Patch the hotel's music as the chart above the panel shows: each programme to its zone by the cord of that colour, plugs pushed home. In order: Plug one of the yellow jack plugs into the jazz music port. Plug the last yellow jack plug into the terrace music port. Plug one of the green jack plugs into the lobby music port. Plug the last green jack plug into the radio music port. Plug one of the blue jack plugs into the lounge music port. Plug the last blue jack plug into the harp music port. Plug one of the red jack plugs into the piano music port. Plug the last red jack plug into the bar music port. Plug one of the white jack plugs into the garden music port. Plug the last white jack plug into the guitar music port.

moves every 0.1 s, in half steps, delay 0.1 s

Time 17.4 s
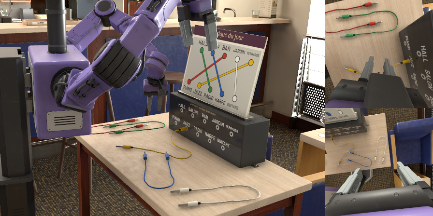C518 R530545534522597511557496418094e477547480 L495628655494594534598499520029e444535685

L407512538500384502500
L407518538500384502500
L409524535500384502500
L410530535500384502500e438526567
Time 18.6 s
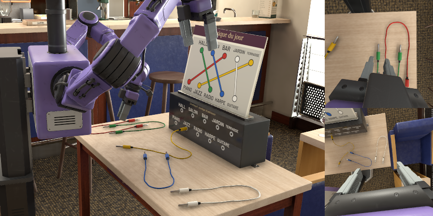C518 R530544534522597511557496418094e477547480 L461645669467594489469500595029e419550713

L496526501500482500500
hold
hold
hold
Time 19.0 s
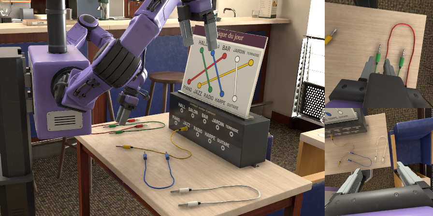C518 R530545534522597511557496418094e477547480 L460651669469594484455500589029e417553715

hold
L500518498500502500500
L499538496500504498500
L499552496
L500552498
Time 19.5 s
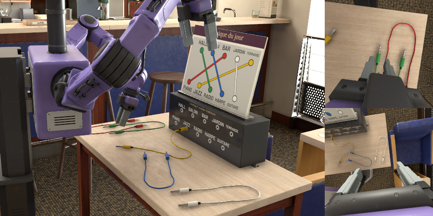C518 R530545534522597511557496418094e477547480 L460653669469594485456500590029e418554715

L500540498
L500528500
hold
L500508500
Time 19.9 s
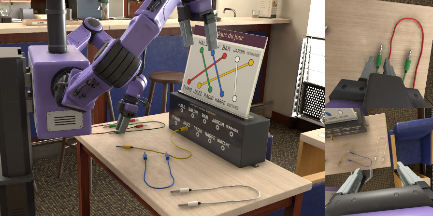C518 R530545534522597511557496418094e477547480 L460660668469594485456500590029e422557715

hold
hold
L500500500500500500470
hold
